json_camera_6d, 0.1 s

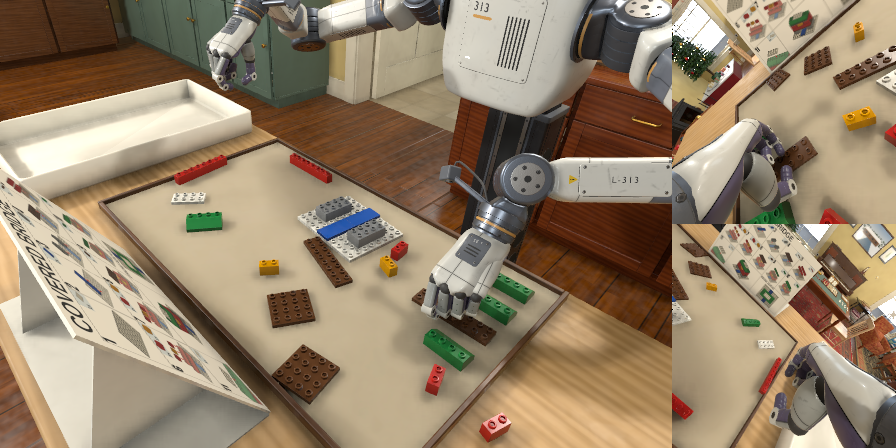R -208 -284 959, -3 81 59, -59 46 -66, 15, tips 18 26 106, 17 68 107, 6 44 74, -10 40 66, -21 40 59. L 165 132 690, -2 81 59, 72 -39 57, 7, tips 18 -31 107, 18 -62 108, 6 -43 67, -10 -40 60, -21 -39 54. Base. Camera 519, 3 -81 -59
{"right": {"position": [-0.208, -0.284, 0.959], "rotation": [0.806, 0.369, -0.462, -0.590, 0.460, -0.663], "gripper": 0.015, "thumb": [0.018, 0.026, 0.106], "index": [0.017, 0.068, 0.107], "middle": [0.006, 0.044, 0.074], "ring": [-0.010, 0.040, 0.066], "little": [-0.021, 0.040, 0.059]}, "left": {"position": [0.165, 0.132, 0.690], "rotation": [-0.689, -0.441, 0.575, 0.724, -0.393, 0.567], "gripper": 0.007, "thumb": [0.018, -0.031, 0.107], "index": [0.018, -0.062, 0.108], "middle": [0.006, -0.043, 0.067], "ring": [-0.010, -0.040, 0.060], "little": [-0.021, -0.039, 0.054]}, "base": [0.000, 0.000, 0.000]}

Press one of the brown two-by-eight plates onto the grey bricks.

{"right": {"position": [-0.208, -0.284, 0.959], "rotation": [0.806, 0.369, -0.462, -0.590, 0.460, -0.663], "gripper": 0.015, "thumb": [0.017, 0.027, 0.107], "index": [0.017, 0.067, 0.107], "middle": [0.006, 0.044, 0.074], "ring": [-0.010, 0.040, 0.066], "little": [-0.021, 0.040, 0.059]}, "left": {"position": [0.165, 0.125, 0.685], "rotation": [-0.689, -0.441, 0.575, 0.724, -0.393, 0.567], "gripper": 0.000, "thumb": [0.018, -0.036, 0.104], "index": [0.019, -0.057, 0.105], "middle": [0.006, -0.043, 0.064], "ring": [-0.010, -0.041, 0.057], "little": [-0.021, -0.039, 0.052]}, "base": [0.000, 0.000, 0.000]}
